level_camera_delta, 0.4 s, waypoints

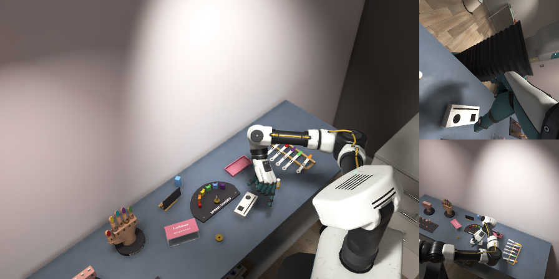R 145 1155 864, -33 91 -24, 58 0 -82, 72, tips 15 -12 123, 16 106 124, 6 44 74, -10 40 66, -21 39 59. Base. Camera 1262, -2 71 71, 100 4 0

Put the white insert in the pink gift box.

R500500500500500500499t500500500i500500500m500500501r500500499l500500501 B458439589
